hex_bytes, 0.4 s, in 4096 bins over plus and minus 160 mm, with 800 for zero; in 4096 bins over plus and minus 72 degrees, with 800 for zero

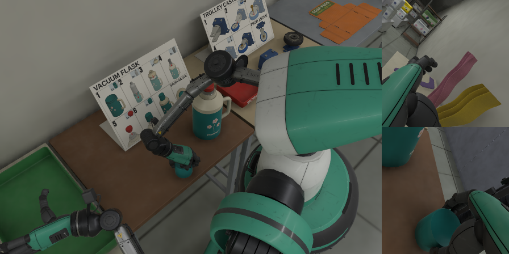R -47 1082 677, 0 100 0, 99 0 11, 61, tips 15 10 125, 24 86 125, 6 86 125, -10 40 61, -21 40 55. L -420 726 317, -89 3 45, 45 15 88, 96, tips 15 37 106, 21 -129 107, 4 -130 108, -12 -131 105, -31 -125 83. Base. Camera 1130, -1 78 62, 100 2 0

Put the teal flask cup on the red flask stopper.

8038017D080080080084B80080080080380C80180080080080180C7D37F680D7D8800800800800800800000800800800800800800800800800800800800800800800800800800
